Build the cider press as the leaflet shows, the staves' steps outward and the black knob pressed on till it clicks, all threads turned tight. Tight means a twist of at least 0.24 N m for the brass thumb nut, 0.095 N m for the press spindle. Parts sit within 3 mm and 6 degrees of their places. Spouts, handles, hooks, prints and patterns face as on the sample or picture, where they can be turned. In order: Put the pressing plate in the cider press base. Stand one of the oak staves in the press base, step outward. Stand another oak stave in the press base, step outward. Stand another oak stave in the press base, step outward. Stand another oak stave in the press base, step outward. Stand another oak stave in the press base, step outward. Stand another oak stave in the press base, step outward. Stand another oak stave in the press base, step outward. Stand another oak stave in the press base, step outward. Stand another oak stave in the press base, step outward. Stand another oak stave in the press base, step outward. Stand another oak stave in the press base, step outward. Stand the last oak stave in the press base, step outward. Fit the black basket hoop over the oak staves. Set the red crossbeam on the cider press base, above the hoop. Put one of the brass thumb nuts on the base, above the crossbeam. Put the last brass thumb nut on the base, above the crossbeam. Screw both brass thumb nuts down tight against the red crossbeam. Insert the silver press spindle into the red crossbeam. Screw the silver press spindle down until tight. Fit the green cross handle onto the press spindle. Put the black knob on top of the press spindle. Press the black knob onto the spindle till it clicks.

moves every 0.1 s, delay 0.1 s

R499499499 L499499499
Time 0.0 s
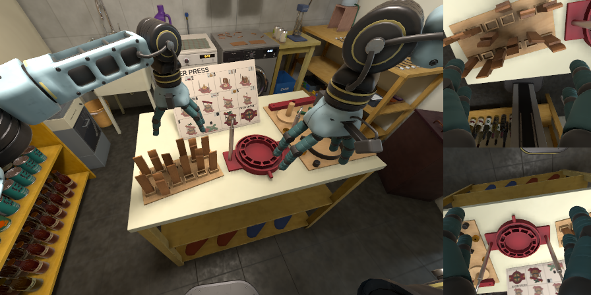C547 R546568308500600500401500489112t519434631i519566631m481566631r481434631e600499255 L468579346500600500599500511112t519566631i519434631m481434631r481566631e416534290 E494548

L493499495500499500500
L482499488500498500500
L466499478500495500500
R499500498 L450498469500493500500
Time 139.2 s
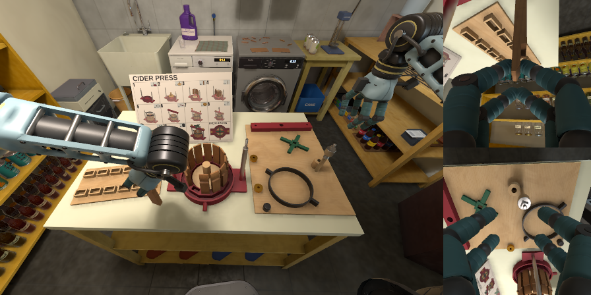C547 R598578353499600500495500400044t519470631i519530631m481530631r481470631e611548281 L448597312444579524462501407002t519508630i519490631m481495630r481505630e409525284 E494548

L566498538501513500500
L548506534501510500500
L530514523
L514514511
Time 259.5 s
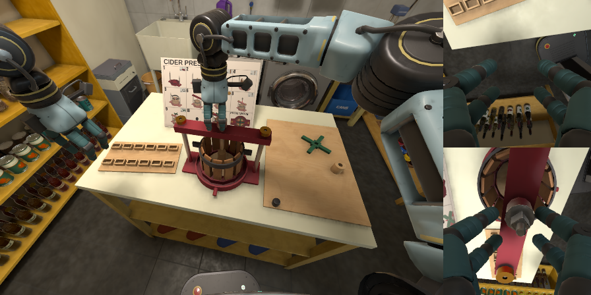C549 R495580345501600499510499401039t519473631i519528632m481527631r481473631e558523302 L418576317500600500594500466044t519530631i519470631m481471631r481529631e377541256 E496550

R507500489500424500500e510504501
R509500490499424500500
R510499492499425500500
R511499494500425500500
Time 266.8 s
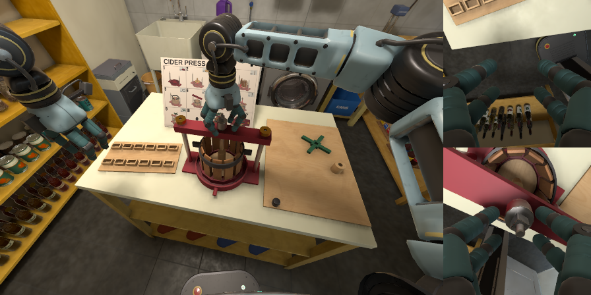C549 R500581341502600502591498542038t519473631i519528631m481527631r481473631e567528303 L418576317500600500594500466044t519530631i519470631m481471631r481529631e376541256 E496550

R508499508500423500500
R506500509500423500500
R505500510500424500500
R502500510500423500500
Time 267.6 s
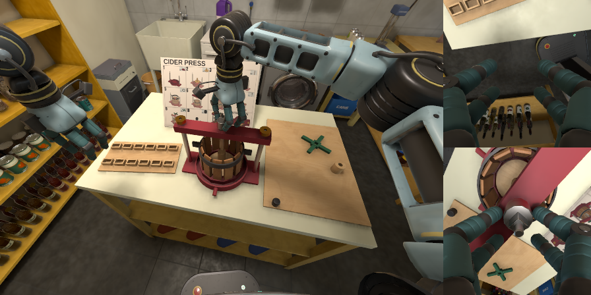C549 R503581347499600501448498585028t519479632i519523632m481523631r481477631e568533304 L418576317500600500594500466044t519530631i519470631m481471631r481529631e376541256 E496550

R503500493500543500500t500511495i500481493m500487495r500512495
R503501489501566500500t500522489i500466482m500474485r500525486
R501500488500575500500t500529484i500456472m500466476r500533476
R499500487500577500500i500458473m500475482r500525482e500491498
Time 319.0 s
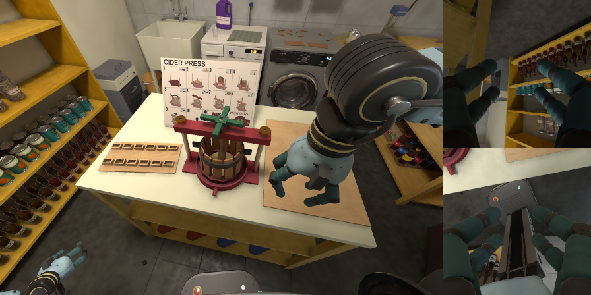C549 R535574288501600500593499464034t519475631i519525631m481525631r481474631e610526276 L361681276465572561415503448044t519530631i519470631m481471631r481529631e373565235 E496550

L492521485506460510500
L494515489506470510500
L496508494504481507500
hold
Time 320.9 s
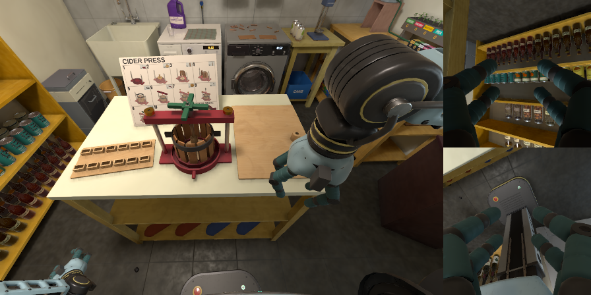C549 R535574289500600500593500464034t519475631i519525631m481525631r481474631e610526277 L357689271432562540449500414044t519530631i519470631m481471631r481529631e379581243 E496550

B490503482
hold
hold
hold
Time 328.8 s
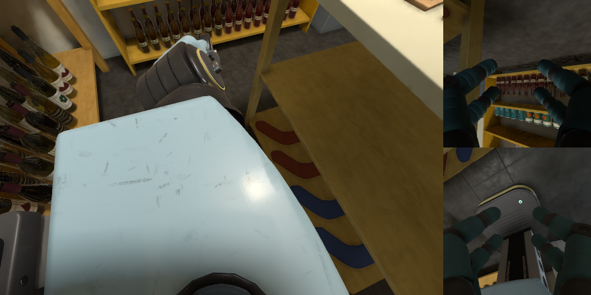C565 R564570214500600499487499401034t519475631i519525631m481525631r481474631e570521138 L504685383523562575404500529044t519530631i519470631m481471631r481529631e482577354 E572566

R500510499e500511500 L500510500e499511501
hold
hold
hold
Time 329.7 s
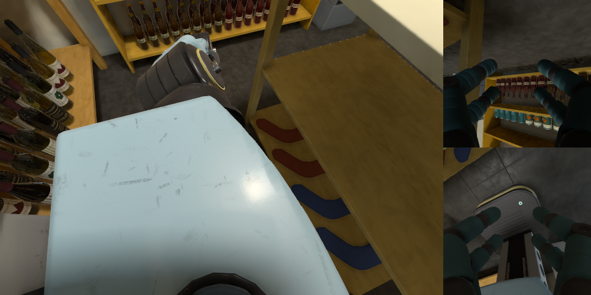C565 R564569214500600499487499401034t519475631i519525631m481525631r481474631e570520138 L504685383523562575404500529044t519530631i519470631m481471631r481529631e482576354 E572566

R500530500e501528500 L500529500e501529499
R500533500e501530500 L500532500e502533498
R499533499e501531500 L500532500e502533498
R499530499e500529500 L500530500e501530499
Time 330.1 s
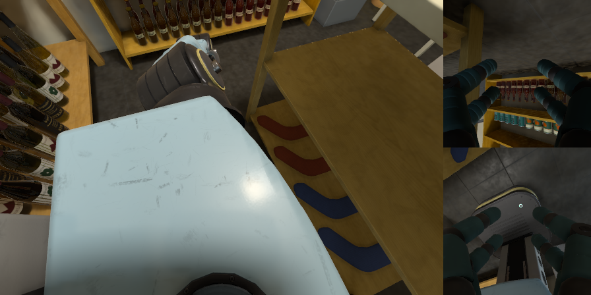C565 R564570214500600499487499401034t519475631i519525631m481525631r481474631e570520138 L505686383523562575404500529044t519530631i519470631m481471631r481529631e482576354 E572566

R499528499e500528500 L500528500e501529499
R500526499e500527500 L500526499e500527500
R500526499e500527500 L500526499e500526500
R500526499e500526500 L500525499e500526500
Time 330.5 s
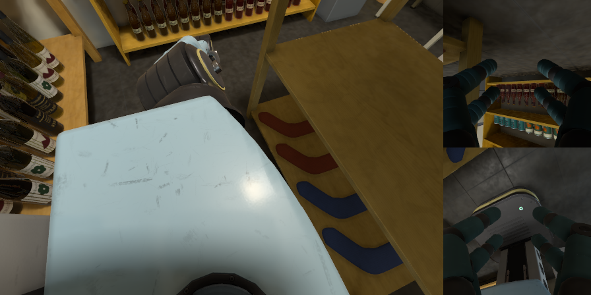C565 R564571214500600499487499401034t519475631i519525631m481525631r481474631e570521138 L505686383523562575404500529044t519530631i519470631m481471631r481529631e482576353 E572566

R499526500e500526500 L499525500e500526500
R499526500e500526500 L499526500e500526500
R499526500e500527500 L500526500e500527500
R500526499e500527500 L500526500e500527500
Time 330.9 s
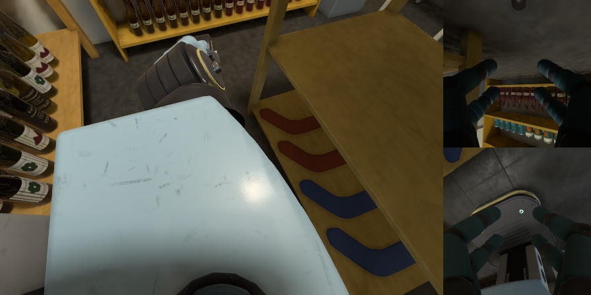C565 R564571214500600499487499401034t519475631i519525631m481525631r481474631e570520138 L504686383523562575404500529044t519530631i519470631m481471631r481529631e482576353 E572566

R500526499e500527500 L500525500e500526500
R500522499e500525500 L500522500e499523502
R499516500e499521501 L500516500e497517503
hold
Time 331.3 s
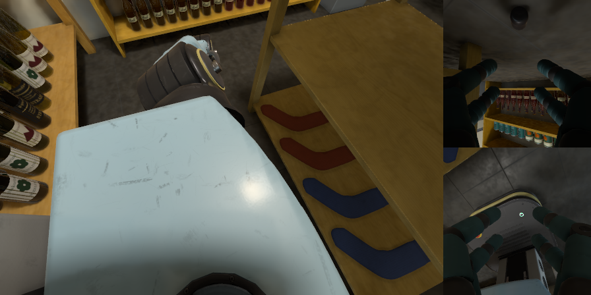C565 R564570214500600499487499401034t519475631i519525631m481525631r481474631e570521138 L504686383523562575404500529044t519530631i519470631m481471631r481529631e482576353 E572566

hold
R500501499
hold
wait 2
L500506502
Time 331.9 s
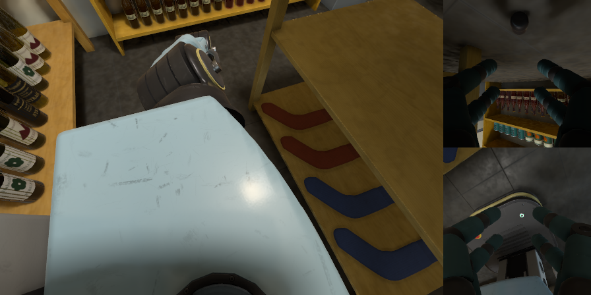C565 R564569214500600499487499401034t519475631i519525631m481525631r481474631e570521138 L504684383523562575404500529044t519530631i519470631m481471631r481529631e481576354 E572566

L501512504
L502518507
L503519507
L502519507
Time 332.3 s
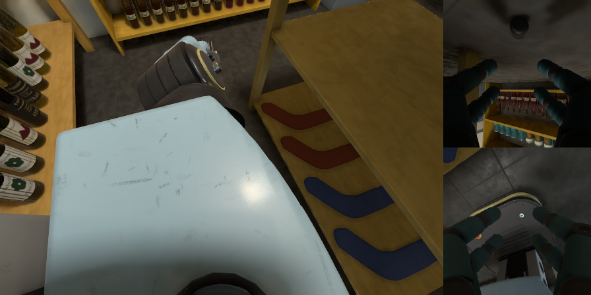C565 R564569214500600499487499401034t519475631i519525631m481525631r481474631e570521138 L505687384523562575404500529044t519530631i519470631m481471631r481529631e483578353 E572566

L502517506
L501511504
hold
hold
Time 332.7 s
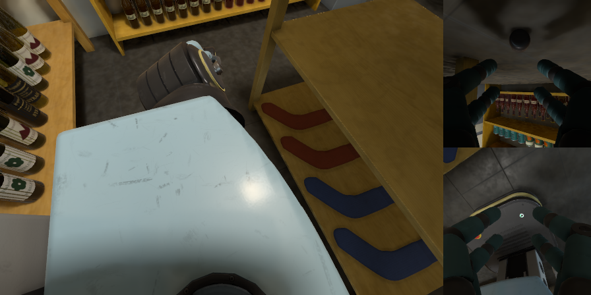C565 R564569214500600499487499401034t519475631i519525631m481525631r481474631e570521138 L506693386523562575404500529044t519530631i519470631m481471631r481529631e485583350 E572566

hold
hold
hold
L501500501
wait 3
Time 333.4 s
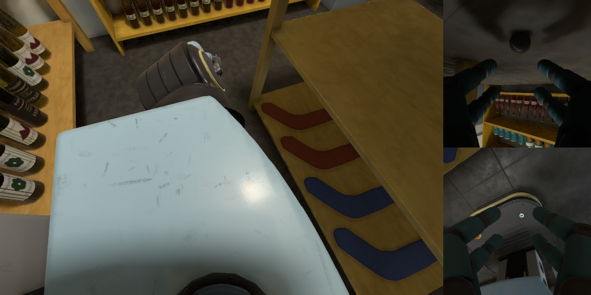C565 R564569214500600499487499401034t519475631i519525631m481525631r481474631e570521138 L506694386523562575404500529044t519530631i519470631m481471631r481529631e485584349 E572566

L500505502e497506496
L500509503e498510492
L500513504500499499500e499514489
L500513504500498499500e501514488
L500514504e502515488
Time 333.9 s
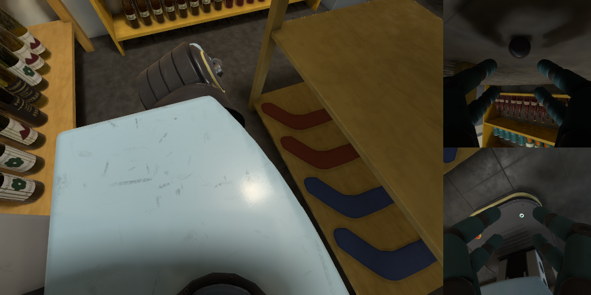C565 R564569214500600499487499401034t519475631i519525631m481525631r481474631e570521138 L506696387523562575404500529044t519530631i519470631m481471631r481529631e485587347 E572566

L500513504500498500500
hold
L500504502
hold
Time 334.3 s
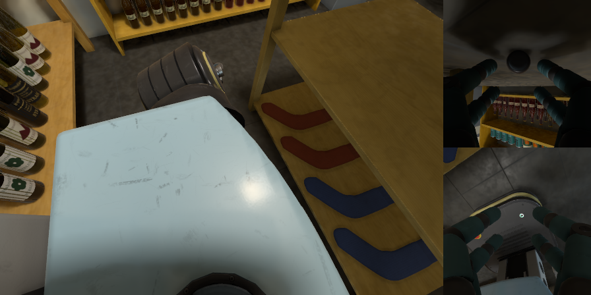C565 R564569214500600499487499401034t519475631i519525631m481525631r481474631e570521138 L506701389522561576404500527044t519530631i519470631m481471631r481529631e485591344 E572566

Lt500495500i500505500m500505500r500496500
hold
L500499500i500505500m500505500r500496500
Lt500495500i500505500m500505500r500496500
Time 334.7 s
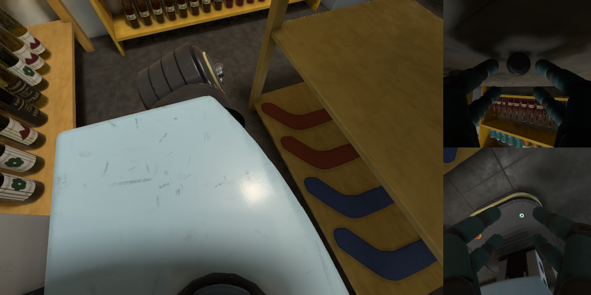C565 R564569214500600499487499401034t519475631i519525631m481525631r481474631e570521138 L506701389521562576404500527037t519526631i519473631m481473631r481527631e485591343 E572566

Li500505500m500505500r500496500
Lt500495500i500505500m500505500r500496500
Lt500496500i500505500m500505500r500496500
Lt500496500i500505500m500505500r500496500
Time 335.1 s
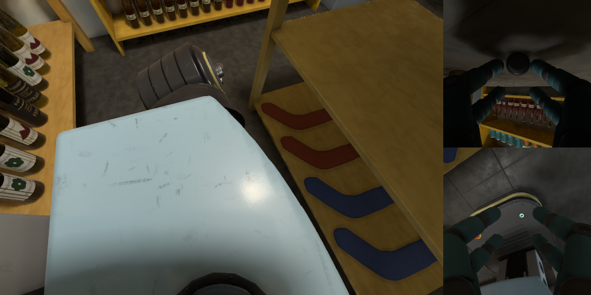C565 R564569214500600499487499401034t519475631i519525631m481525631r481474631e570521138 L506701389521562576404500527027t519521631i519478631m481479631r481523631e485591343 E572566

Lt500498500i500505500m500505500r500496500
Lt500501500i500500499m500505500r500496500
Li500500499m500505500r500496500
Lm500505500r500496500
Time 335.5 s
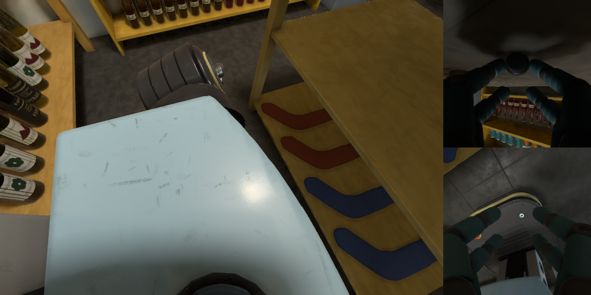C565 R564569214500600499487499401034t519475631i519525631m481525631r481474631e570521138 L506701389521562576404500527023t519520631i519481632m481484631r481518631e485591343 E572566

Lm500505500r500501500
Lm500505500
Lm500505500
Lm500505500
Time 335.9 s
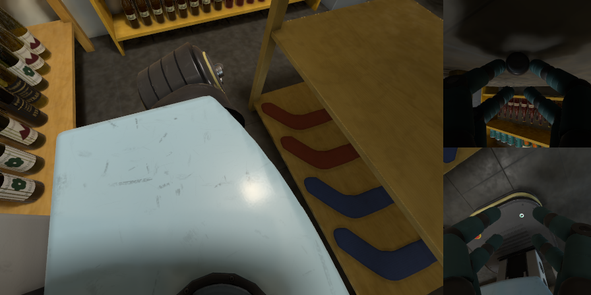C565 R564569214500600499487499401034t519475631i519525631m481525631r481474631e570521138 L506701389521562576404500527025t519521631i519480631m481490631r481517631e485591343 E572566

Lt500499500m500501500r500499500
Lt500488496i500517494m500515492r500483494
Lt500478490i500532484m500528480r500468483
Lt500472485i500540474m500535471r500462474
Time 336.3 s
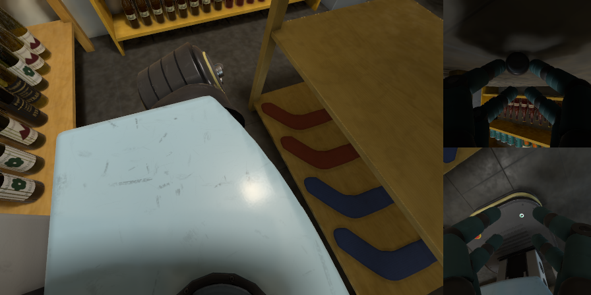C565 R564569214500600499487499401034t519475631i519525631m481525631r481474631e570521138 L506701389521562576404500527022t519519631i519481631m481495630r481515630e485591343 E572566

L500498499t500474486i500539475m500530475r500468477
L499489496t500475487i500540474r500468477
L498479493500501500500t500476488e486481516
L497468490500502500500
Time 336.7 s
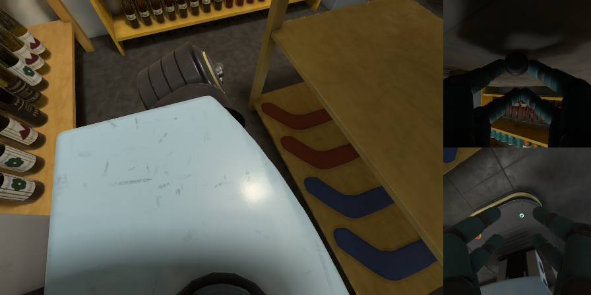C565 R564569214500600499487499401034t519475631i519525631m481525631r481474631e570521138 L506700388521562576404500527018t519516629i519482630m481500627r481509628e485591344 E572566

L497463489
L498463488501502499500
L498468490501502499500
L499478493
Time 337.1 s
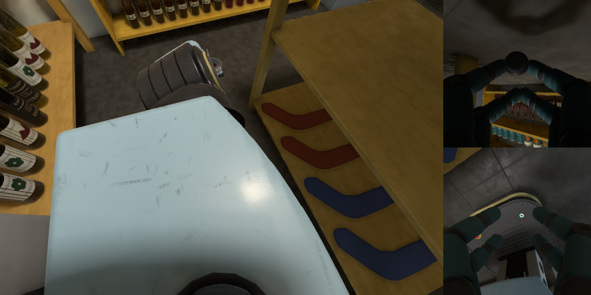C565 R564569214500600499487499401034t519475631i519525631m481525631r481474631e570521138 L505690385522562575404500528018t519516629i519482630m481500627r481509628e479581351 E572566

hold
hold
hold
hold
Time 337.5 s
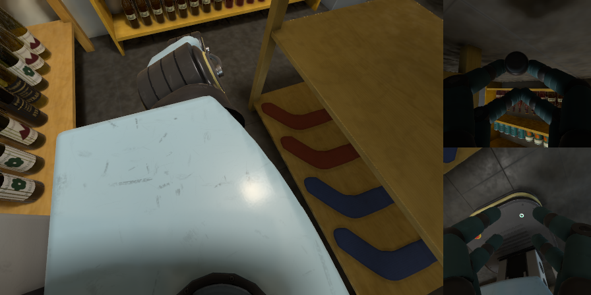C565 R564569214500600499487499401034t519475631i519525631m481525631r481474631e570521138 L505684383524561575405501530018t519516629i519482630m481500627r481509628e477576353 E572566

R499499500 L500498500
R499497500e500496500 L500496500e500497500
R499493500e500493500 L500493500e500493500
R500489499e500489500 L500489499e501489500
R500485499e500485500 L500485499e501485500
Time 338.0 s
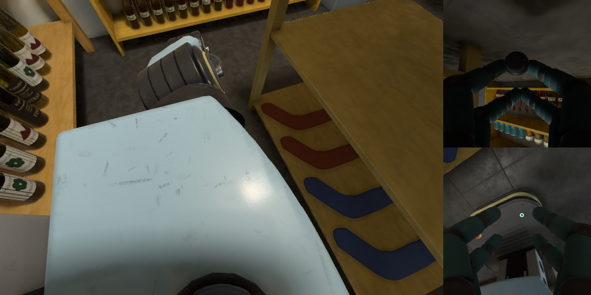C565 R564569214500600499487499401034t519475631i519525631m481525631r481474631e570521139 L505684383524561575405501530018t519516629i519482630m481500627r481509628e477577353 E572566

R500481499e500481500 L500480500e500480500
R499476499e500477500 L500476500e500476500
R499472499e500474500 L500472500e499473501
R499469500e500472500 L500468500e498470502
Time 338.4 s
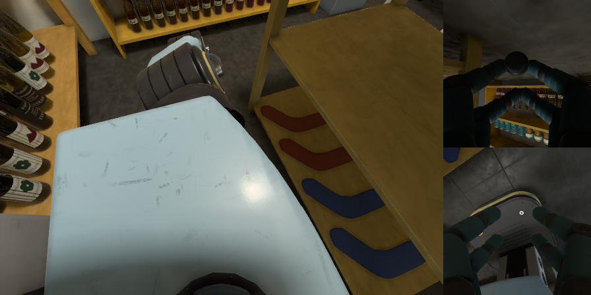C565 R564569214500600499487499401034t519475631i519525631m481525631r481474631e570522138 L505684383524561575405501530018t519516629i519482630m481500627r481509628e477577353 E572566

R500468500e500472501 L500468500t500476489i500540473e498469502
R500471500e500473501 L500470500e499471501
R500473499e500474500 L500473500e500473500
R500473499e500473500 L499472500e500473500
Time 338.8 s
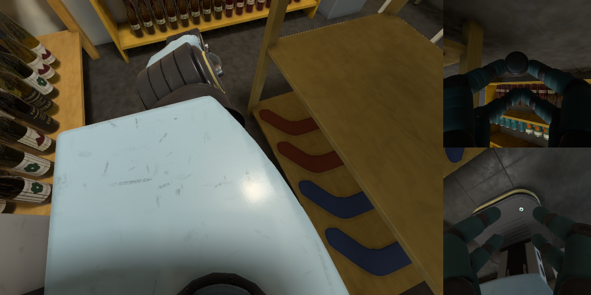C565 R564567214500600499487499401034t519475631i519525631m481525631r481474631e570521139 L505682383524561575405501530018t519516629i519483630m481500627r481509628e477576354 E572566

R500473499e500473500 L499472500e500472500
R499472499e500472500 L499471500e500472500
R499472499e500472500 L500472500e500472500
R499471499e500472500 L500471499e500472500
